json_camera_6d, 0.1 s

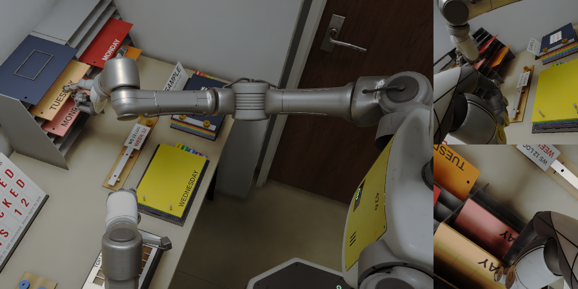R -396 -143 1161, -94 -18 28, 11 62 78, 0, tips 18 44 134, 18 57 135, 7 47 73, -11 44 64. L -209 167 1046, -13 33 94, 18 94 -30, 0, tips 25 -67 94, 24 -58 109, 6 -43 69, -11 -41 63. Base. Camera 1128, 8 -57 -82
{"right": {"position": [-0.396, -0.143, 1.161], "rotation": [0.311, -0.767, 0.561, 0.114, 0.616, 0.779], "gripper": 0.000, "thumb": [0.018, 0.044, 0.134], "index": [0.018, 0.057, 0.135], "middle": [0.007, 0.047, 0.073], "ring": [-0.011, 0.044, 0.064]}, "left": {"position": [-0.209, 0.167, 1.046], "rotation": [0.975, -0.132, 0.177, 0.181, 0.935, -0.303], "gripper": 0.000, "thumb": [0.025, -0.067, 0.094], "index": [0.024, -0.058, 0.109], "middle": [0.006, -0.043, 0.069], "ring": [-0.011, -0.041, 0.063]}, "base": [0.000, 0.000, 0.000]}

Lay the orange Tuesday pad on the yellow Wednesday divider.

{"right": {"position": [-0.396, -0.143, 1.161], "rotation": [0.311, -0.767, 0.561, 0.115, 0.617, 0.779], "gripper": 0.000, "thumb": [0.023, 0.085, 0.110], "index": [0.027, 0.017, 0.108], "middle": [0.007, 0.047, 0.069], "ring": [-0.011, 0.045, 0.061]}, "left": {"position": [-0.209, 0.167, 1.046], "rotation": [0.975, -0.132, 0.177, 0.182, 0.935, -0.304], "gripper": 0.000, "thumb": [0.024, -0.067, 0.102], "index": [0.023, -0.050, 0.075], "middle": [0.006, -0.043, 0.069], "ring": [-0.011, -0.041, 0.063]}, "base": [0.000, 0.000, 0.000]}
